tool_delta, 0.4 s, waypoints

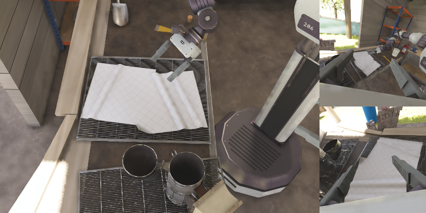R 34 879 726, -69 56 -46, -51 7 86, 104. L 384 638 387, -73 11 67, 68 4 73, 104. Camera 1056, 2 84 54, 100 -3 0

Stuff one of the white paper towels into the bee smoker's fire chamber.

R474492512492495503500 L501501500500500500500
